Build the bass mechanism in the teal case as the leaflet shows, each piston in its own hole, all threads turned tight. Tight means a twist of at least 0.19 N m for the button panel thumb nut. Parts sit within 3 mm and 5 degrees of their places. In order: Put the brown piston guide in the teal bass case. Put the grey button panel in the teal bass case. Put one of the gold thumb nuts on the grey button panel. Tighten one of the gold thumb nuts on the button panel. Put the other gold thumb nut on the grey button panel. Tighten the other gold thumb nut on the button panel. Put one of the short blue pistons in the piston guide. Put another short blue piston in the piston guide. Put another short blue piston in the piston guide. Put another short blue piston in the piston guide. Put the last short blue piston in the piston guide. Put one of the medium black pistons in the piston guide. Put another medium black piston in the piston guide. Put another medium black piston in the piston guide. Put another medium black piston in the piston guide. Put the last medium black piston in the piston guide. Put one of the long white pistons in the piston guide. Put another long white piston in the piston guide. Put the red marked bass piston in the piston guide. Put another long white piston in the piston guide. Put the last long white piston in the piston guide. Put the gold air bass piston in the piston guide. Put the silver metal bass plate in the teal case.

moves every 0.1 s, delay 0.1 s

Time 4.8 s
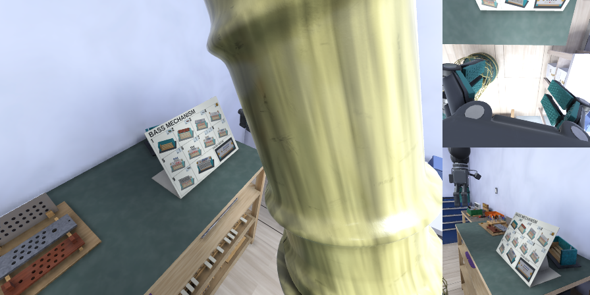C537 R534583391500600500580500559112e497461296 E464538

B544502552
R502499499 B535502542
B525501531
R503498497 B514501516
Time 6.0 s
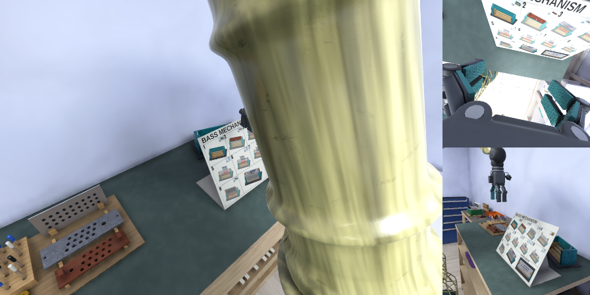C537 R535582391500600501580500559112e498460297 E464538

hold
B500500500 E501500
E516502
E545505
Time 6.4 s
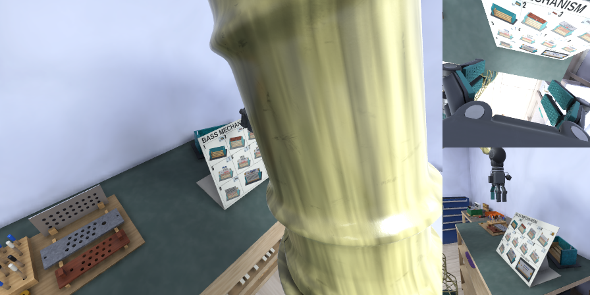C537 R537582391500600501581500558112e499460297 E465538

E576508
E596510
E597510
E577508
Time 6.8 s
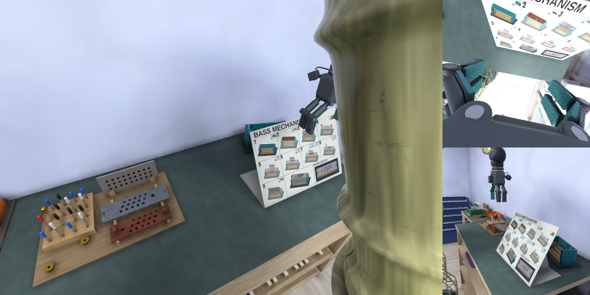C539 R584582374500600501595500531112e520460296 E483540

hold
hold
hold
hold
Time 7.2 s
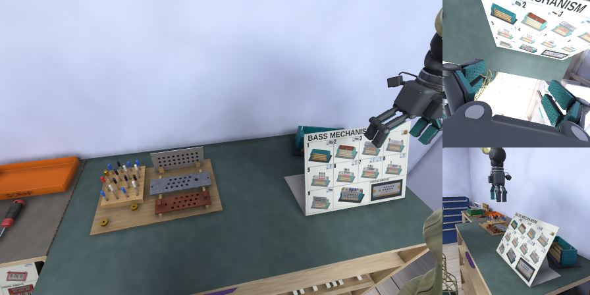C540 R613581354500600501599500511112e533459291 E495541

hold
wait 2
R493503501500498500500
R484507502500494500493
R472512504500489500500
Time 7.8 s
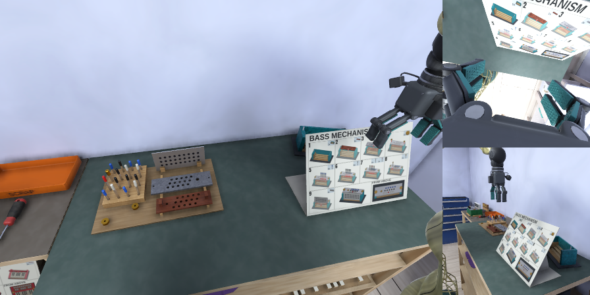C540 R611582354500600501599500513112e532459291 E495541

R461517505500486500489e488500494
R452521507500483500500e485501494
R446524508500480500493e486501494
R444524508500479501500e488501494
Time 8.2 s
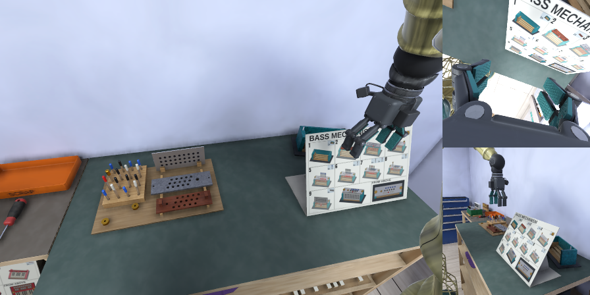C540 R593590357501600500594499535096e526460288 E495541

R444524507500479501493e490501496
R444525508500479501500e505497496
R444525508500479501492e512496499
R444525508501479502500e505500504
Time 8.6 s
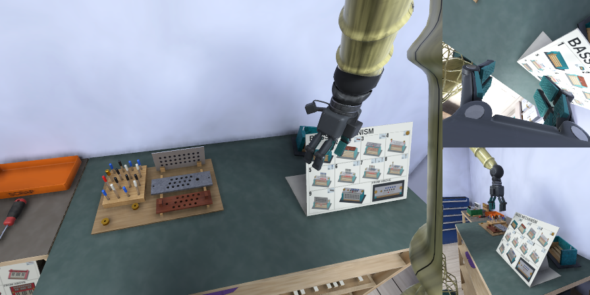C540 R569601360501600500577499563083e525460288 E495541

R445525508500480502493e500503508
R444525508500480501500e509503512
R443525509500479501493e507504515
R445525508500479502500e497508517
